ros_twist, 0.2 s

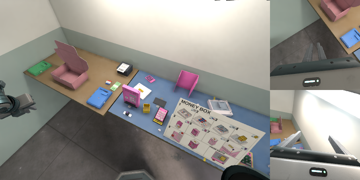R 565 -359 773, 93 23 -29, 31 -91 28, 128. L 515 505 290, 43 25 -87, 51 -86 0, 20. Base. Camera 130 -6 856, 63 -7 -77, -10 -99 0

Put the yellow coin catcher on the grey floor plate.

right_twist: {linear: {x: 0.000, y: 0.000, z: 0.000}, angular: {x: 0.00, y: 0.00, z: 0.00}}
right_gripper: {position: 0.128}
left_twist: {linear: {x: 0.002, y: -0.001, z: -0.001}, angular: {x: 0.00, y: 0.00, z: 0.00}}
left_gripper: {position: 0.020}
cmd_vel: {linear: {x: -0.013, y: 0.018}, angular: {z: 0.15}}
